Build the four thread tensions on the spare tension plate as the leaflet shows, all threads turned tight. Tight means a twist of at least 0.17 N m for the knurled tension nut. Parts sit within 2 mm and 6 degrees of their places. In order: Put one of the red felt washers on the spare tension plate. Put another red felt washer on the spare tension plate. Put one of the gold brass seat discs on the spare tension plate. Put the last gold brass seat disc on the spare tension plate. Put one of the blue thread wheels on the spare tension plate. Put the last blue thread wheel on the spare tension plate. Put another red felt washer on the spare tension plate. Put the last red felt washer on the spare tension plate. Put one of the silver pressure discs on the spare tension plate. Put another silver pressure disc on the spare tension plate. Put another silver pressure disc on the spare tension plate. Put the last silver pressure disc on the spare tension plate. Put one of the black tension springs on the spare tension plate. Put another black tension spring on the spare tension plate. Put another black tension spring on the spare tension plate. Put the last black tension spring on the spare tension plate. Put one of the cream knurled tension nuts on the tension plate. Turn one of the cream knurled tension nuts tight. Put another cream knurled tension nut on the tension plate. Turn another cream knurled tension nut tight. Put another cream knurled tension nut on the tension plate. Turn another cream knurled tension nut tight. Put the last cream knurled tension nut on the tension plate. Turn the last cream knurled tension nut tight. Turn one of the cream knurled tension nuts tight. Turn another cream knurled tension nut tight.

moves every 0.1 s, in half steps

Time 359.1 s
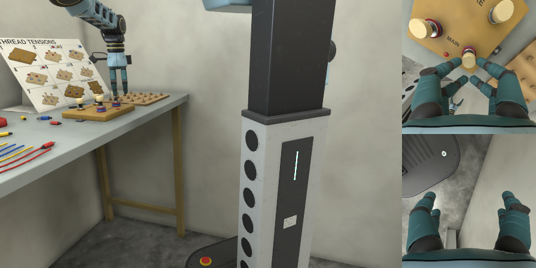C519 R586641507492598520501480598112t519434631i519566631m481566631r481434631e594512486 L423543496500600500464500593025t519521631i519479631m481491628r481509628e418469422

L488498519500358500500t500504500i500495500m500487502r500513502
L483500515499354502500i500498500m500489502r500511502
L481498510499354502500m500493502r500507502
L479500505499354502500m500496501
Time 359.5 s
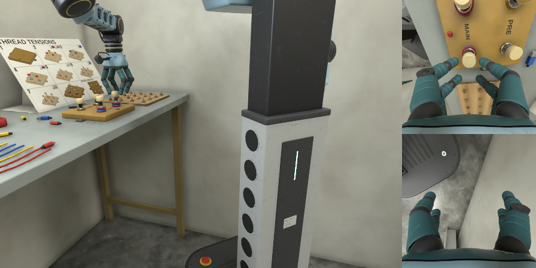C519 R586641507492598520501480598112t519434631i519566631m481566631r481434631e594512486 L420543499500600500405500532034t519525631i519475631m481478630r481522630e420475424

L481498499500356500500
L479498494500354500500e518526492
L481498488502354501500r500501500e520526488
L482500484499354502500e522528487
